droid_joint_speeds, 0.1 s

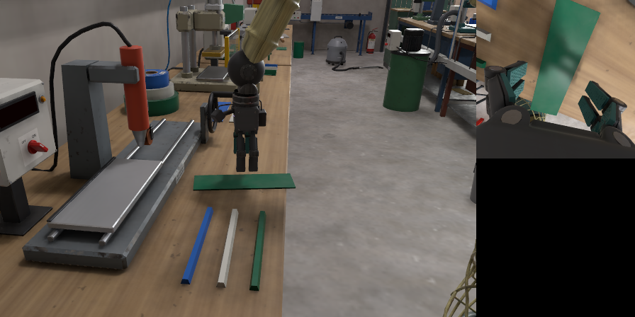R joints 137 26 -23 104 -3 -27 2, 625 -590 916, 0 1 -100, -56 -83 -1, 101. Torso joints 695. Camera 1197 120 1327, -56 -72 -41, -79 61 1

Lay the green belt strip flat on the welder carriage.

[-0.14, 0.05, 0.06, -0.03, 0.00, 0.12, -0.01, 0.17, 0.000]
